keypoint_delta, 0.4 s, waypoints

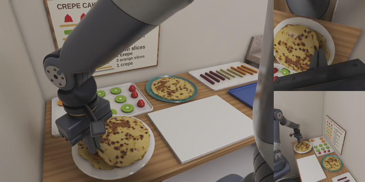R -109 354 301, 4 100 5, -64 6 -77, 3. Base. Camera 437, 0 53 85, 100 1 0

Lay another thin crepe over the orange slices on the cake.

R494505492525495531484503482 B500500500
